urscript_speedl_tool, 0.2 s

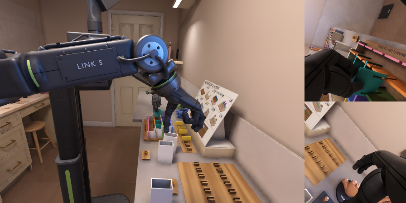R 83 175 341, 0 100 0, 97 0 22, 65, tips 13 1 105, 20 78 106, 5 78 105, -8 34 56, -18 33 50. L 51 370 973, 31 94 -14, 24 6 97, 0, tips 12 -34 104, 20 -45 105, 6 -45 106, -8 -36 47, -18 -35 43. Base. Camera 497, 1 30 95, 100 -4 0

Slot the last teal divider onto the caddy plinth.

speedl(in_tool([0.000, 0.000, 0.000, 0.00, 0.00, 0.00]), a=5) # right
rq_move(49) # right
set_thumb([0.000, 0.000, 0.000]) # right
set_index([0.000, 0.000, 0.000]) # right
set_middle([0.000, 0.000, 0.000]) # right
set_ring([0.000, 0.000, 0.000]) # right
set_little([0.000, 0.000, 0.000]) # right
speedl(in_tool([-0.003, 0.001, -0.008, 0.01, 0.01, -0.24]), a=5) # left
rq_move(254) # left
set_thumb([0.000, 0.000, 0.000]) # left
set_index([0.000, 0.000, 0.000]) # left
set_middle([0.000, 0.000, 0.000]) # left
set_ring([0.000, 0.000, 0.000]) # left
set_little([0.000, 0.000, 0.000]) # left
set_base([0.000, 0.000, 0.00])
